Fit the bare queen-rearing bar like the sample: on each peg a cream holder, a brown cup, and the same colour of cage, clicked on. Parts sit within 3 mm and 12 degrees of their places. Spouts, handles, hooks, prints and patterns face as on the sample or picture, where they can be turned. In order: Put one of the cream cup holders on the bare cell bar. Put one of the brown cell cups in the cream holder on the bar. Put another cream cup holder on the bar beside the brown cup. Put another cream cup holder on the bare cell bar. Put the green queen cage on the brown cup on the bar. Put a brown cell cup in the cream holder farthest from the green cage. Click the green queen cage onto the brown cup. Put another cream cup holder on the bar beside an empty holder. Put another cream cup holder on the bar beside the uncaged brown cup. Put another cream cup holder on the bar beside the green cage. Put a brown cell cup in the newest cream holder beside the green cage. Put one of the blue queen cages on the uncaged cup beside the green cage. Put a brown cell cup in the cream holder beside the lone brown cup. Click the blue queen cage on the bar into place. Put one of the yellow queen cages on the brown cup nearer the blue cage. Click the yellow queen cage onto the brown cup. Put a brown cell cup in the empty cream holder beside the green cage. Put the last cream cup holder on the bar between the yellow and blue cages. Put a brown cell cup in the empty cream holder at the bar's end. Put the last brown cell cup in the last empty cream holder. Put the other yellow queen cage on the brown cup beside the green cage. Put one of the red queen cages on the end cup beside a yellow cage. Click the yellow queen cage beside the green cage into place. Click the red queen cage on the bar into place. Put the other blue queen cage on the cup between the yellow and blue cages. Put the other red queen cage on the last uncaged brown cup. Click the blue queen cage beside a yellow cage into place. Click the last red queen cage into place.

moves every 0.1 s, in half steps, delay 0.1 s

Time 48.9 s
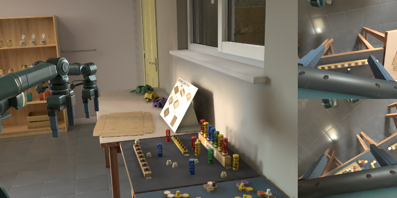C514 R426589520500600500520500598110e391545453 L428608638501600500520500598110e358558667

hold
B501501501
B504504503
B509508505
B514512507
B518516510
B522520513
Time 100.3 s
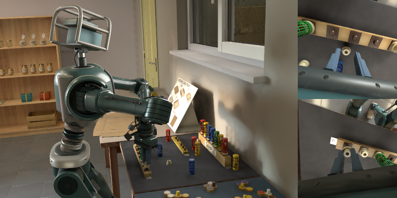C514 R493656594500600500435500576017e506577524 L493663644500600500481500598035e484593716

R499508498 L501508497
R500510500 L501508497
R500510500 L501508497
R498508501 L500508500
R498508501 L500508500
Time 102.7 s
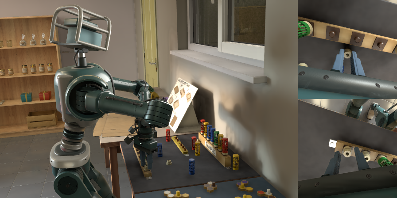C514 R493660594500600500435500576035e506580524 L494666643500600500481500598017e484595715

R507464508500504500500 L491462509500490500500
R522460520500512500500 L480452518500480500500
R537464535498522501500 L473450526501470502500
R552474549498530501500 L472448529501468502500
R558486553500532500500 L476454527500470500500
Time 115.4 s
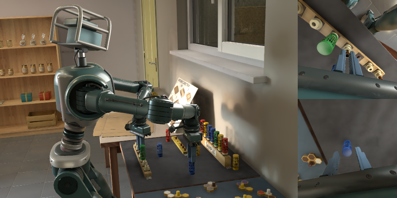C514 R542652591500600500481500598041e508577526 L485655631500600501435499576010e489595705

R500510500501502497500 L500506500
R500508500 L500506500
R500508500500500500500 L500506500
R500510500 L500508500
R500510500 L500510500
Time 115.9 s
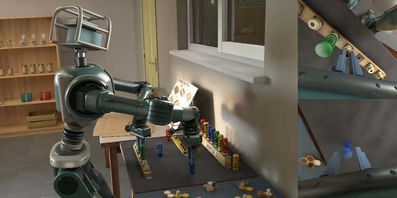C514 R542654591500600500481500598041e508579526 L485657631500600501435499576010e489595705

R500506500 L500510500
L500508500
L500508500
L500510500
hold
hold
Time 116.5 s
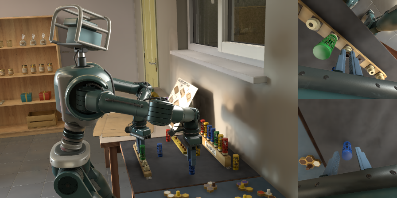C514 R542655591500600500481500598041e508579527 L485658631500600501435499576010e488596705

L500500500
hold
hold
hold
R500500500500502500481 L500500500500500500517
hold
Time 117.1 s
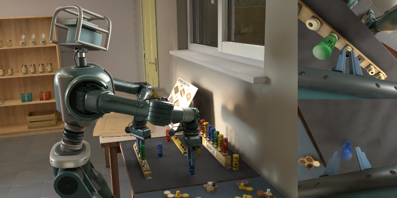C514 R542655591500600500481500598041e508579527 L485658631500600501435499576010e488596705

R500500500500500500500
hold
R500496500 L502496499
R496482502 L500482500
R489462508500500500497 L503466505
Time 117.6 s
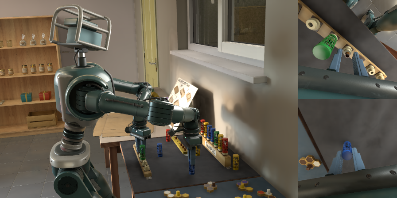C514 R542655591500600500482500598024e508579527 L485658631500600501435499576027e488596705

R470444521 L516456521500504500500
R456434533 L530458538500510500500
R451436536 L544474560498514501500
R449444537 L556492574498518501500
R441458543 L562500580500520500500
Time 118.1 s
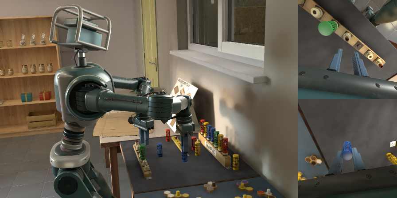C514 R534641597501600500482500598024e508573527 L491649639500600500440500580027e486590713

R430468552 L564498581500520500500
R421474556 L563498582500520500500
R417474561e520482550 L564498584500520500500e466476546
R416474564e522480561 L564500584500520500500
R414474563501500502500e520482566 L564500584502520499500
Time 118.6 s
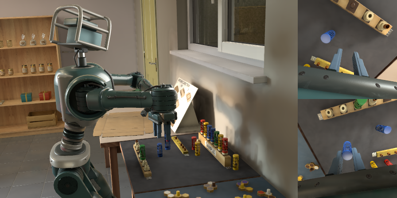C514 R515632610501600500482500598024e512569535 L507648661499600500456500590027e477584729

R417476561e518484567 L563500582500520500500
R423480555 L562498580499520498500
R434490547 L557498576500520500500
R448506538 L551504565502518499500
R461532528 L543516554502514499500
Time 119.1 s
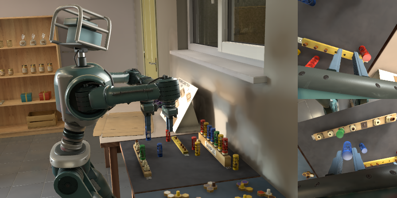C514 R493626626501600500482500598024e516565554 L524648683499600499473501596027e471582734

R469556522 L532532542500510500500
R479566516 L519546526500506500500
R487564509 L509552513
R493550504 L504544503
R498532501 L502528499
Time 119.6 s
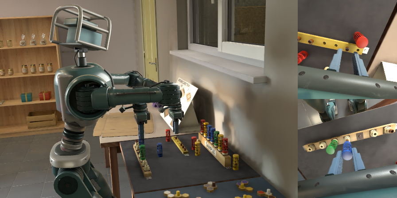C514 R486638631500600500482500598024e517573564 L531655692499600499481500598027e471585734

R500516500 L499514498
R500506500
R500502500 L500500500500502500500
hold
hold
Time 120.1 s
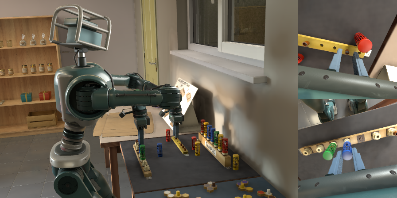C514 R486645632500600500482500598024e517575564 L531661693499600500481500598027e471587733

hold
L500502500
R497502499 L500506500
R496504497 L500510500
R497506499 L500512500499500498500
R500506500 L500512500
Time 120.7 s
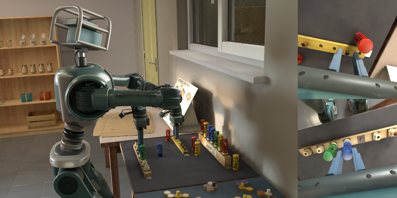C514 R485645631500600500482500598024e517576565 L531662693500600500482500598027e471588733

R500506500 L500512500
R500508500 L500508500502500499500e504496498
R500508500
R500506500
R500506500
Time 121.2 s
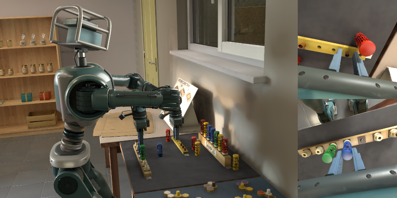C514 R485647631500600500482500598024e517577565 L532664693501600500482500598027e472588733

R500506500
R500504500
R500504500
hold
hold
R500500500
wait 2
L500500500
R500500500500500500506 L500500500500500500481
hold
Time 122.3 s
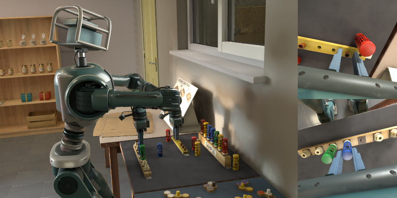C514 R485648631500600500482500598024e517577565 L531664693501600500482500598027e472588733

hold
hold
hold
R500490500
R500480500
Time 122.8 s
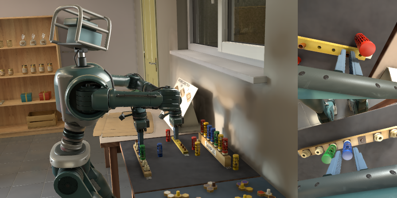C514 R485648631500600500482500598030e517577565 L531664693501600500482500598010e472588733

R503476501
R503476501501500502500
R502484499
hold
hold
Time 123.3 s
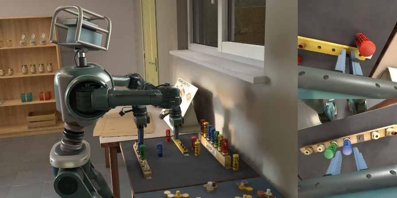C514 R486643631500600501482499598030e517575564 L531664693501600500482500598010e472588733

R500500500500500500482
hold
hold
hold
R500502500
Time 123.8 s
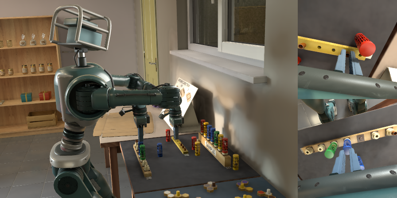C514 R486642631500600500482499598012e517575564 L531664693501600500482500598010e472588733

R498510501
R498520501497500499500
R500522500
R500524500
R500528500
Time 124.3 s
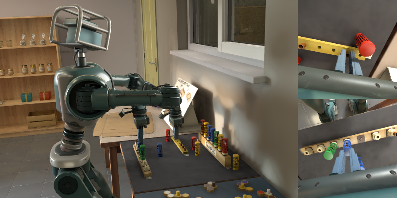C514 R485644631500600500482501598012e517575565 L531664693501600500482500598010e472588733

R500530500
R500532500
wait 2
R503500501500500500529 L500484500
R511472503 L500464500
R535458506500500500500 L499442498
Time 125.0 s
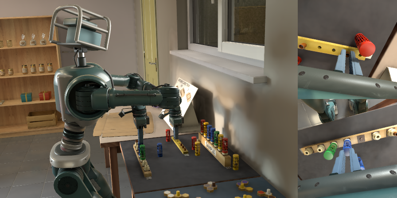C514 R486644631501600499482501598016e517575565 L531663693501600500482500598010e471588733

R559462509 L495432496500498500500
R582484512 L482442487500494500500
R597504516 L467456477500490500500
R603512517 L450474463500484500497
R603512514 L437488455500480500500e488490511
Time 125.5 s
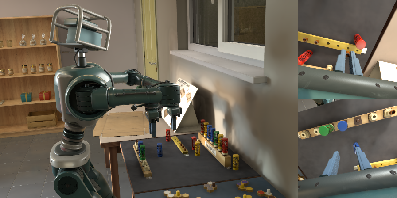C514 R503637634500600499482501598041e517572561 L527648690501600500478500597010e469582736

R604512516 L426496447499478503500
R604512516 L418498442499476503500
R603512517 L416498441498476501500
R604512516 L416496441500476500500
R603512517 L416496441499474503500
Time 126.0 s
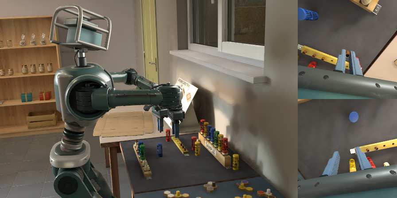C514 R531640638500600499482501598041e517575565 L508646675501600500458500591010e467582738

R597514516 L417498440499474503500e517508486
R580524513 L418500442498476501500
R558532510 L425504445500478500500
R533534507 L439520458501482502500
R514526504 L460534472499488503500
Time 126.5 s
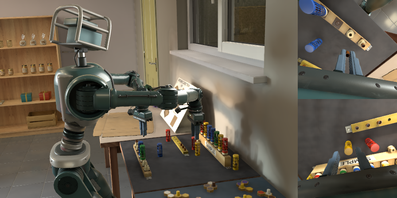C514 R552645641499600499482501598041e516579578 L488646661501600500441500581010e472585733

R501516502 L478536485498494501500
L493528495
L500514500
hold
hold
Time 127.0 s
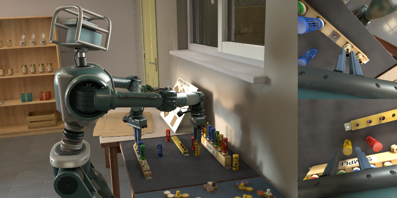C514 R555649642500600499482501598041e515581579 L480653656500600500435500576010e473591730

R501500502
R501504502 L502504499
R500510500 L503508501
R502512499 L500508500
R502512499 L498508501
R500512500 L500508500
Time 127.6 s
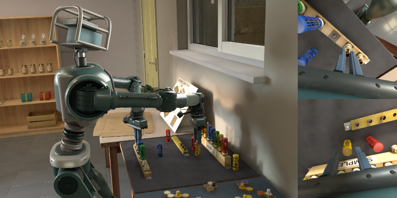C514 R555651642500600499482501598041e515582580 L481655656500600500435500576010e473592730

R500512500 L500508500
R500512500 L500508500
R500512500502500499500 L500508500
R498512501 L500508500
R500510500 L500512500
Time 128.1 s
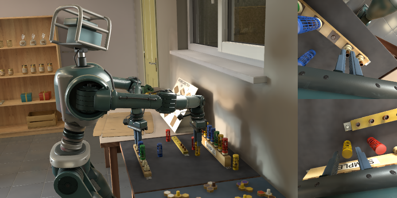C514 R555654642500600500482500598041e515584580 L480657656500600500435500576010e472593730

R500506500 L500512500
L500508500
L500508500
L500510500
hold
hold
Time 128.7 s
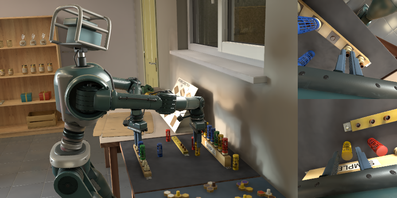C514 R555655642500600500482500598041e515585580 L480658656500600500435500576010e472594730

L500500500
hold
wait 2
R500500500500500500480 L500500500500500500512
hold
hold
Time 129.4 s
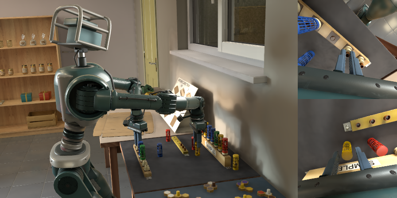C514 R555655642500600500482500598041e515585580 L480658656500600500435500576014e472594730

hold
hold
hold
R498494501 L503494501
R496478500 L503476501
R483456502 L506462511500502500500
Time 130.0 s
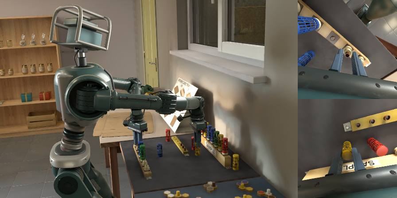C514 R555655642500600500482500598024e515585580 L481658656500600500435500576022e472594730

R459438509 L513456532500506500500
R440432512 L521460559500512500500
R440438512 L531468583500516500500
R440452512 L538476595500518500500
R428470514 L542480602500520500500
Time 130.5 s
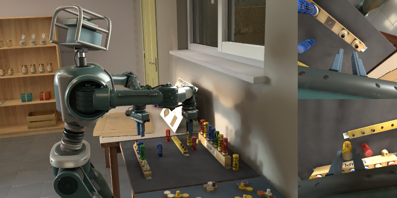C514 R544640644501600500482500598024e517576574 L485648667500600500441500581022e464585739

R415486515 L538482600500520500500
R403490518 L540480599502520499500
R395492521499500503500 L537482594502520499500e450476520
R389494522 L532484585500518500500
R391496521 L525488566500514500500
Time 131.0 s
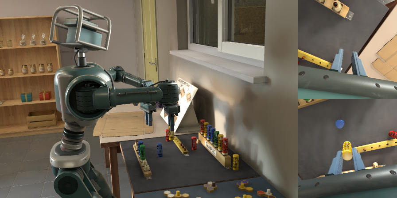C514 R523635648501600500482500598024e517572574 L494643692500600500455500589022e445578750

R391498521 L518490545502510499500
R391500521 L512494526
R392502520 L506498511
R407510517
R432530512
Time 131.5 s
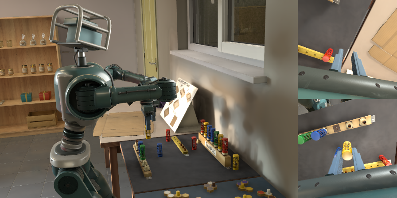C514 R491635654500600500482501598024e515572583 L499640705500600500464500593022e441576751

R458544507
R480542502501500502500
R496528500
R500514500
R501504502
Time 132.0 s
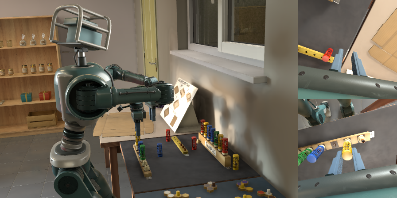C514 R481644656500600500482500598024e513577589 L500640705500600500464500593022e441576751

hold
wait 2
R500502500
R500504500
R500506500
R500506500
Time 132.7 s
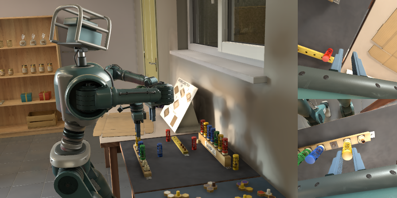C514 R481645656500600500482500598024e513577589 L500640705500600500464500593022e441576751

R500506500
R500508500
R500508500
R500512500
R500514500
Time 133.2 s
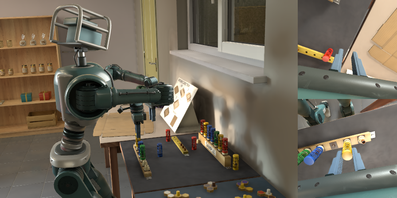C514 R481646656500600500482500598024e513578589 L499640705500600500464500593022e441576751

R500500500
hold
hold
hold
hold
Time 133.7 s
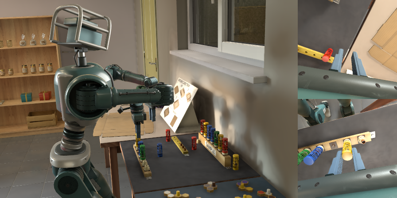C514 R481646656500600500482500598024e513578589 L499640705500600500464500593022e441576751

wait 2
R500498500
hold
R500502500
R500506500
R500508500
R500510500
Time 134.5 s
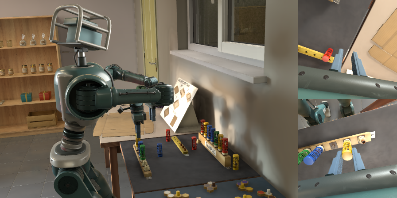C514 R481646656500600500482500598024e513578589 L500640705500600500464500593022e441576751

R500512500
R500500500
hold
hold
hold
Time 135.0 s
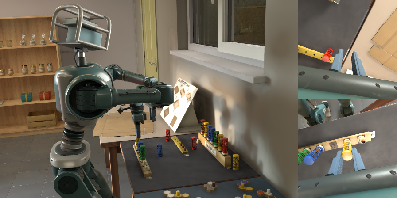C514 R481646656500600500482500598024e513578589 L500640705500600500464500593022e441576751

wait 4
R500498500
R500500500
R500504500
R500508500
R500508500
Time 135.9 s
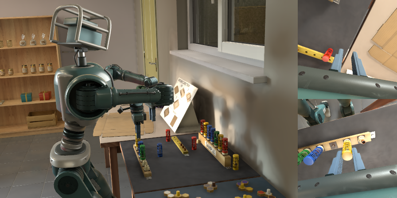C514 R481646656500600500482500598024e513578589 L500640705500600500464500593022e441576751

R500508500
R500508500
hold
R500504500
hold
hold
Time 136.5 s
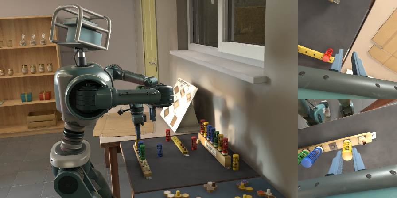C514 R481648656500600500482500598024e513579589 L499640705500600500464500593022e441576751

R500500500
hold
hold
hold
R500500500500500500506
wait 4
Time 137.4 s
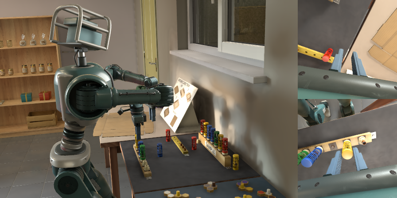C514 R481648656500600500482500598030e513579589 L500640705500600500464500593022e441576751

R500490500
R500480500
R499474498
R497476499
R498486501
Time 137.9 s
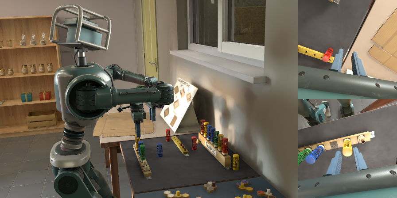C514 R481644656500600500482500598030e513577589 L500640705500600500464500593022e441576751

R500494500
hold
hold
R500500500500498500482
hold
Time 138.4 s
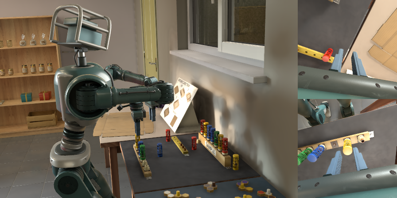C514 R480642656500600500482500598030e513576589 L500640705500600500464500593022e441576751

R500500500500500500500
hold
R500502500
R500512500
R500522500
